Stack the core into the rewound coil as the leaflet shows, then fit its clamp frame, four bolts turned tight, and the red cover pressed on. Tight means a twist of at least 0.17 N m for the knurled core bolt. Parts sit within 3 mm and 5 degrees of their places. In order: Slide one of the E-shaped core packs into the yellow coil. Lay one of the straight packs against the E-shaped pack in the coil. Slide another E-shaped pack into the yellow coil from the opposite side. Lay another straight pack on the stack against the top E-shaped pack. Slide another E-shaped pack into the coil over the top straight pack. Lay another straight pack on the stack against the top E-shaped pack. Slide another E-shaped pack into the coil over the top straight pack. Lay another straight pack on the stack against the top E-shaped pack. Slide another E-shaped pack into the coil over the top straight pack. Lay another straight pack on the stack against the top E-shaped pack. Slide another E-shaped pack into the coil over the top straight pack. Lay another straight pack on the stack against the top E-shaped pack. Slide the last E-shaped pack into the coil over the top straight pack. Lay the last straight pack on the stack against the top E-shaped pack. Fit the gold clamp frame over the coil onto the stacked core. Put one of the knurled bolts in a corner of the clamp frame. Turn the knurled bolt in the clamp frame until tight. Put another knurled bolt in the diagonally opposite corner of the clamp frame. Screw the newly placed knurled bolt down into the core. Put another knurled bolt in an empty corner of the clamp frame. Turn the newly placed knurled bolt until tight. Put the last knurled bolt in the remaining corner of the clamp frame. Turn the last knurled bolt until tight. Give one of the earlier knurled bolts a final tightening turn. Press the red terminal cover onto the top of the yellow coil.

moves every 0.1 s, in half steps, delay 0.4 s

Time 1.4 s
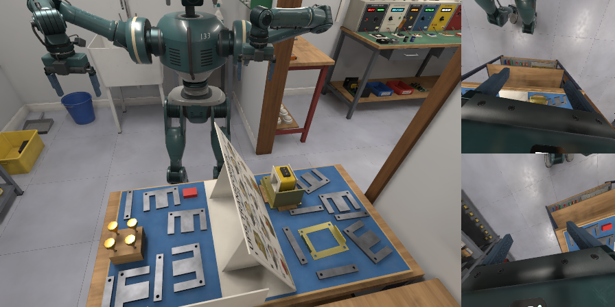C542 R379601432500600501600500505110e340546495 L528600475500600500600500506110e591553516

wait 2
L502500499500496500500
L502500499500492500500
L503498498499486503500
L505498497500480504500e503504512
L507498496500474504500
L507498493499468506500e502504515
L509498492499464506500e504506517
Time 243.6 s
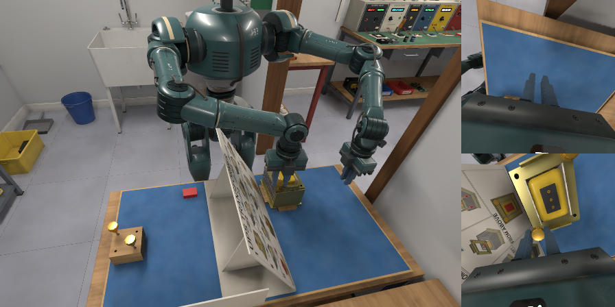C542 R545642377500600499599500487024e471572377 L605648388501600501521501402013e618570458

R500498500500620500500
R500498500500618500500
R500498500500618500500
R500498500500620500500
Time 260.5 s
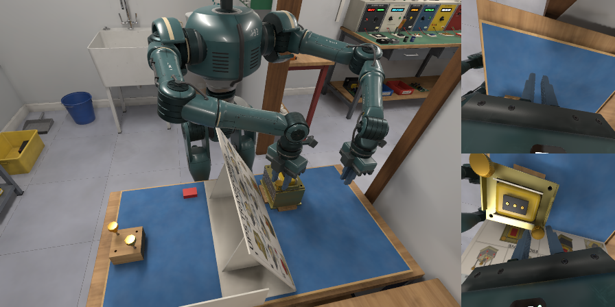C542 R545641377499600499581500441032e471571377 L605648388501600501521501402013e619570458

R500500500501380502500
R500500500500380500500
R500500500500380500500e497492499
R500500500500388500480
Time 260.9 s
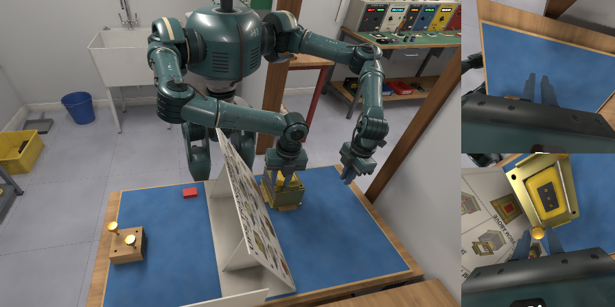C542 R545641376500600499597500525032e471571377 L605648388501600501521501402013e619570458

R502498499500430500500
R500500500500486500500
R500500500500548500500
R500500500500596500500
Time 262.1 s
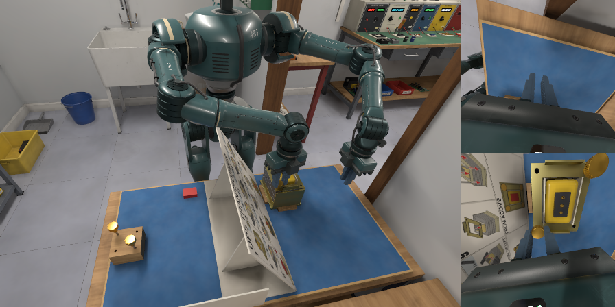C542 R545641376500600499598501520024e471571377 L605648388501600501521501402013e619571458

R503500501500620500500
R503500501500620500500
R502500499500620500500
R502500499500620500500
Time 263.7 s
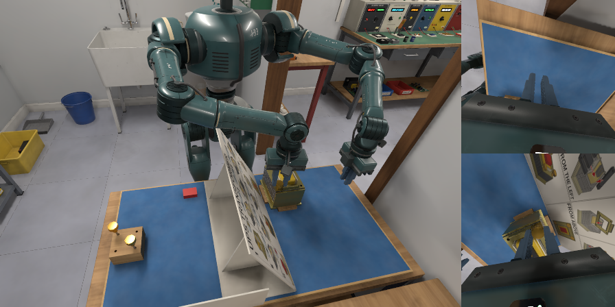C542 R545642377500600500405500533024e471571377 L605648388501600501521501402013e619571458

R499498498500572500500
R499498498500526500500
hold
hold
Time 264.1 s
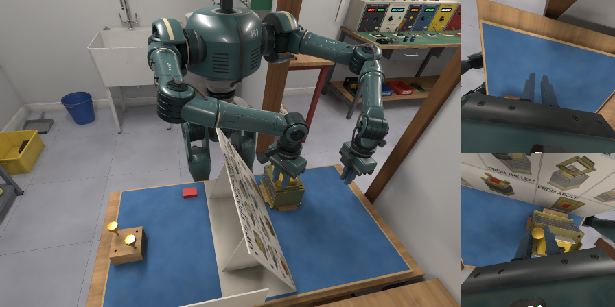C542 R545642377500600499455501589024e471572377 L605648388501600501521501402013e619571458

R499498498500498500510
R499498498500490500507
R500500500500448500500
R501500502500404500500
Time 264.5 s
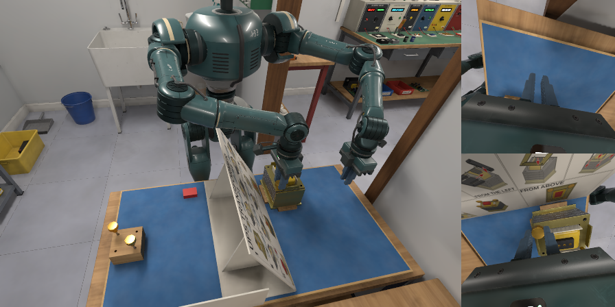C542 R545642377500600499474501597024e471572377 L605648388500600501521501402013e619571458

R501500502500384500500
R500500500500382500500
R500502500500380500500
R500502500500380500500
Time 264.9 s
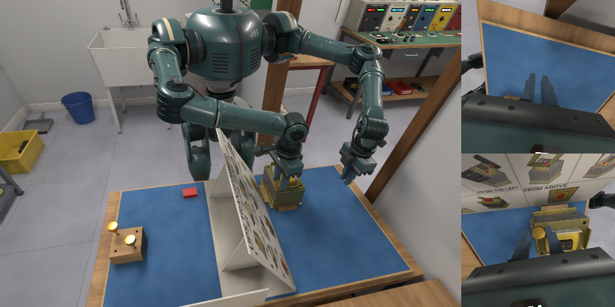C542 R545641376500600499450501587031e471572377 L605648388501600501521501402013e619571458

R500500500500378500500e500492500
R500500500500378500500
R500500500500380500500
R498500501500380500500
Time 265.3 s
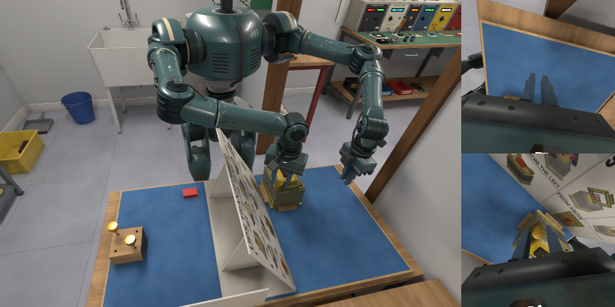C542 R545641376500600500401500517031e471572377 L605648388501600501521501402013e619571458

R500500500500380500500
R500500500500380500500
R501500502500380500500
R500500500500380500500
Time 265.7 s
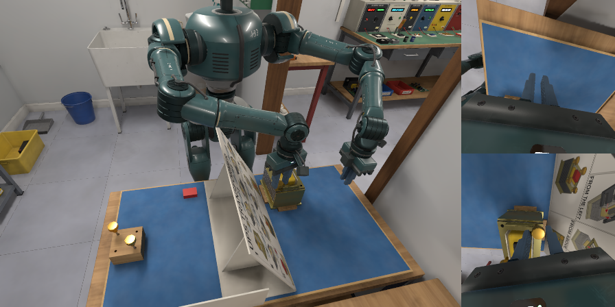C542 R545641376500600499425499433031e471571377 L605648388501600501521501402013e619571458

R500500500500378500500
R500500500500380500500
R500500500500380500500
R500500500500380500500
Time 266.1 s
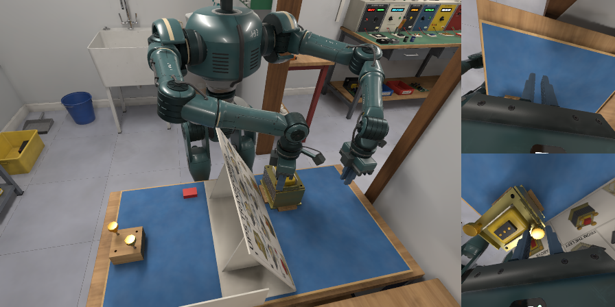C542 R545641376499600499504499400031e471571377 L605648388501600501521501402013e619571458

R500500500500380500500e500492500
R500500500500380500500
R500498500500380500500
R500500500501380502500
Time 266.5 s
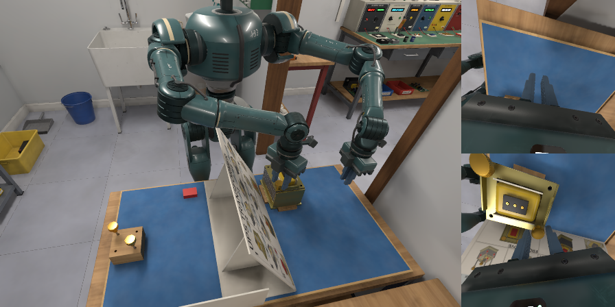C542 R545641376500600499580500441031e471572377 L605648388501600501521501402013e619571458

R500500500501380502500
R500502500500380500500
R500500500500380500500
R500500500500390500481
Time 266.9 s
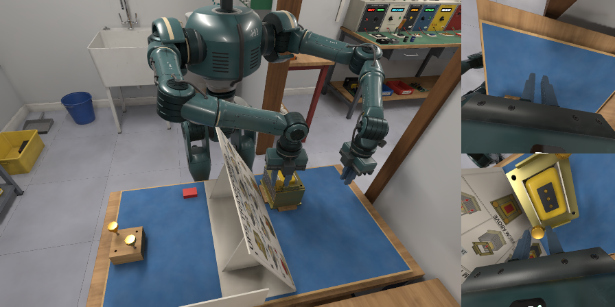C542 R545641376500600499597500525031e471571377 L605648388501600501521501402013e619570458

R500500500500430500500
R500500500500484500500
R500500500500548500500
R500500500500596500500
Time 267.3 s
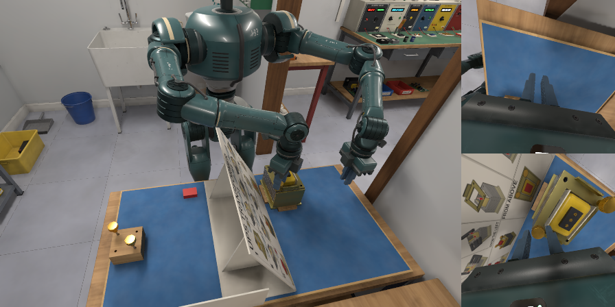C542 R545641376500600499542501591031e471571377 L605648388501600501521501402013e619570458

R500500500500616500500
R500500500500620500500
R500500500500620500500e500494500
R500500500500620500500
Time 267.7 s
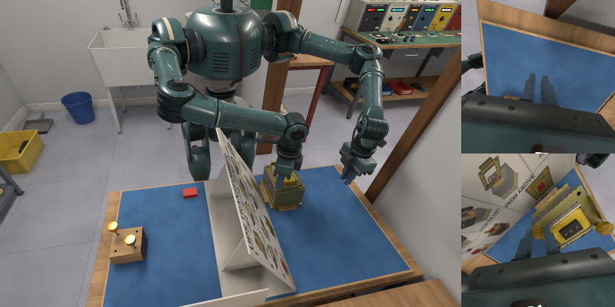C542 R545641376500600499547501588024e471571377 L605648388501600501521501402013e619570458

R500500500500622500500
R500500500500622500500
R500498500500624500500
R502498499500622500500
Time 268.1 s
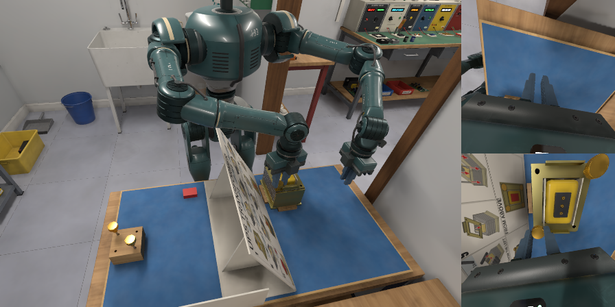C542 R545642376500600499598501521024e471571377 L605648388501600501521501402013e619570458

R502498499500622500500
R502500499500624500500
R502500499500622500500
R502500499498622501500
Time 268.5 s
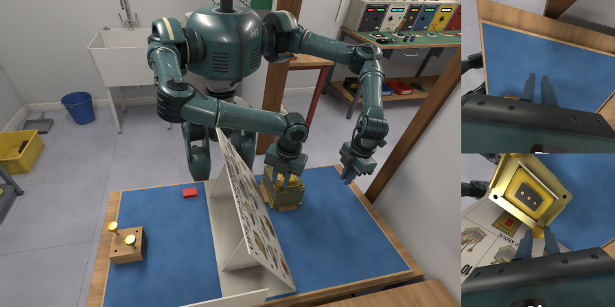C542 R545642376500600499578500437024e471571377 L605648388501600501521501402013e619570458

R500500500498622501500
R500500500500622500500e497494499
R500500500500624500500
R500500500500622500500
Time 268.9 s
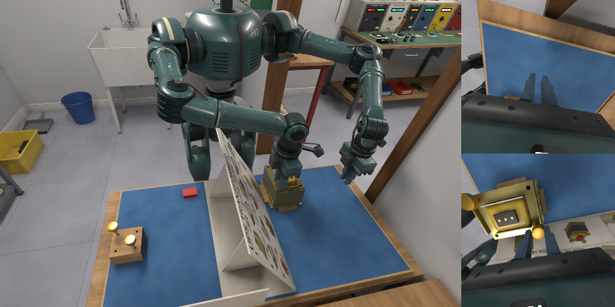C542 R545641377500600500500500400024e471572377 L605648388501600501521501402013e619570458

R500500500500624500500
R498500501500622500500
R501500502500624500500
R500500500500622500500
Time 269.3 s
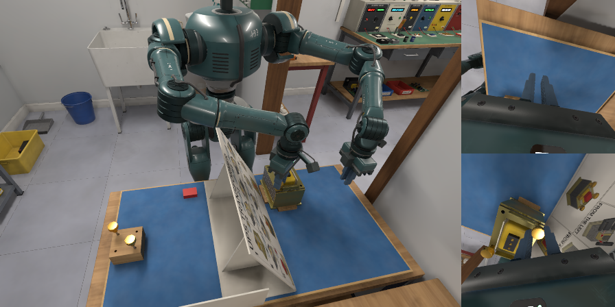C542 R545641376499600499422499437025e471571377 L605648388501600501521501402013e619571458

R500500500500622500500
R500500500500622500500
R500500500500622500500
R502500499500614500500
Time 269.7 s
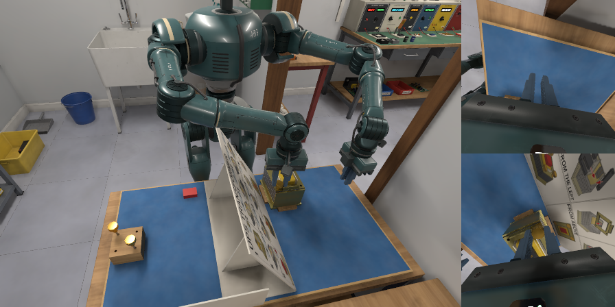C542 R545641376500600499402500521025e471571377 L605648388501600501521501402013e619571458

R502500499500572500500
R500500500500530500500
hold
hold
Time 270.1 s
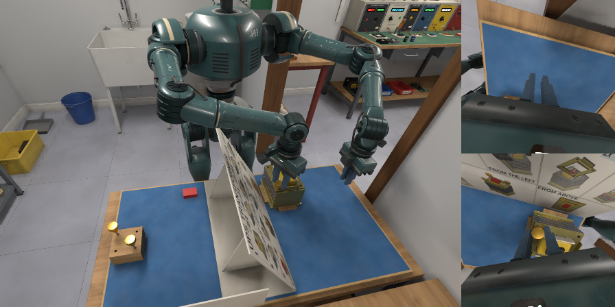C542 R545641377500600499462500593025e471572377 L605648388501600501521501402013e619571458

hold
hold
hold
R499502498
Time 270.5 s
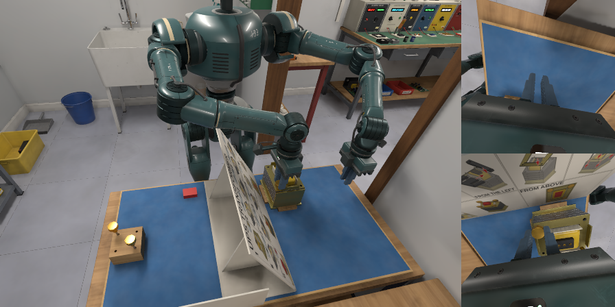C542 R545641377500600499475501597024e470572377 L605648388501600501521501402013e619571458

hold
hold
R499502498500500500510
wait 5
R500478500
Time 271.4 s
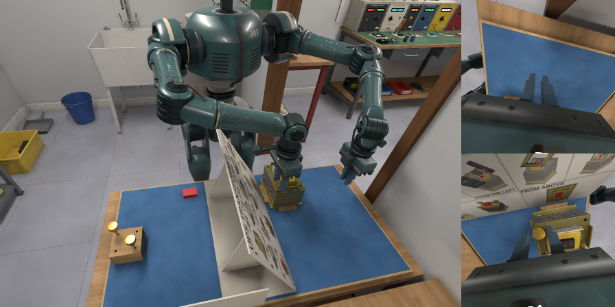C542 R544642376500600499475501597034e470572377 L605648388501600501521501402013e619571458

R496456498500496500503
R479444490500488500500
R458442482500478500500
R437430472500466500500e433456488
R422420467500458500500
R417414463500454500500
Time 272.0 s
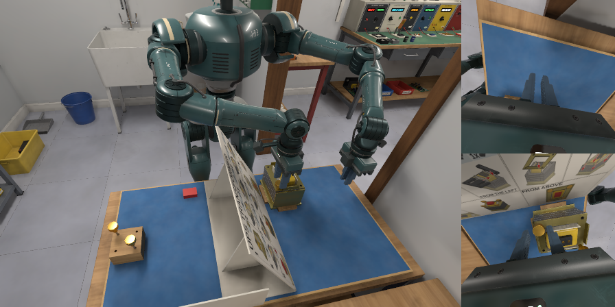C542 R544636376500600499472501596037e468568376 L605648388500600501521501402013e619571458

R417414463501454502500
R416414461501454502500
R415418464500454500500
R411430464500454500500
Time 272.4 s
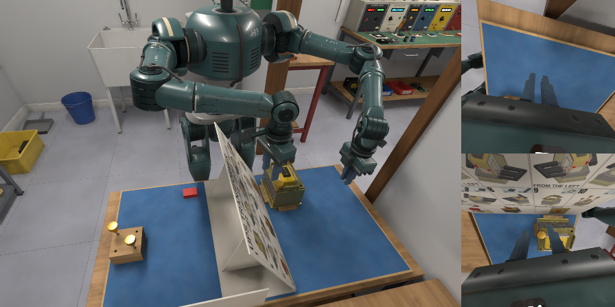C542 R530620370500600499449501586037e452559374 L605648388500600501521501402013e619570458

R408448464499456503500
R404476464498458501500
R401506468500460500500
R398536470501462502500
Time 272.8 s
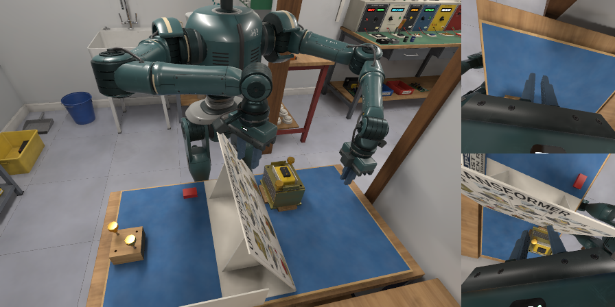C542 R511602361500600499423501563037e435553376 L605648388500600501521501402013e619570458

R397556473499464503500
R398566475498466501500
R397568476500466500500e427526542
R398568477500468500500e434520545
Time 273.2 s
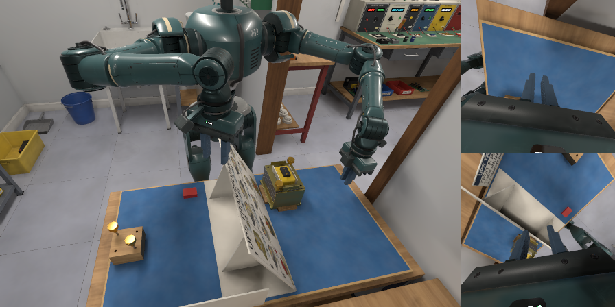C542 R487600353500600499406500534037e418556381 L605648388500600501521501402013e619570458

R400568476500468500500
R398570475498466501500
R398570475498466501500
R397570476500468500500
